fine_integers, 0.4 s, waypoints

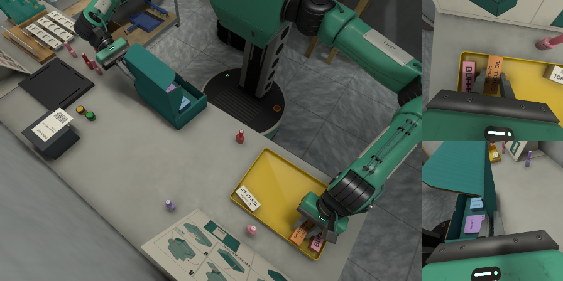R 592 -99 134, -2 85 -53, 100 3 0, 6. L 600 621 37, 38 1 -93, 5 -100 1, 29. Base. Camera 832 481 752, -33 -31 -89, -67 74 -1
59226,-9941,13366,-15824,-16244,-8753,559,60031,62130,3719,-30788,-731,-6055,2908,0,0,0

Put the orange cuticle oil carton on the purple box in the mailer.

59230,-9926,13291,-15828,-16234,-8749,0,59395,59817,10889,-30779,-732,-6085,2314,-2,-3,2
